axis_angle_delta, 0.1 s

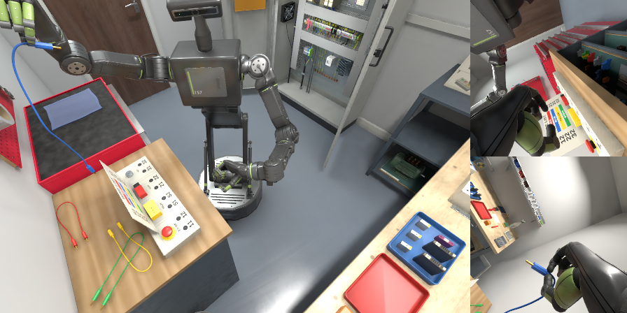R 494 -255 1532, 62 5 -78, 47 78 42, 0, tips 18 37 106, 19 56 108, 6 45 64, -10 43 57, -22 42 52. L 508 71 1026, 55 -78 -30, 82 57 0, 15, tips 17 -26 106, 17 -68 108, 6 -44 74, -10 -40 66, -22 -39 60. Base. Camera 926 232 1724, -61 -11 -78, -9 99 -7

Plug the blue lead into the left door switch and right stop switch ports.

right position: 0.6 6.2 3.0; rotation: -0.41 -0.48 0.77 3.9; gripper: 0.0; thumb: 0.0 0.3 -0.1; index: 0.0 -0.3 -0.2; middle: 0.0 0.0 0.0; ring: 0.0 0.0 0.0; little: 0.0 0.0 0.0
left position: 0.0 0.1 0.0; gripper: 1.5; thumb: 0.0 0.0 0.0; index: -0.1 0.0 0.0; middle: 0.0 0.0 0.0; little: 0.0 0.0 0.0
base: 0.0 0.0 0.0
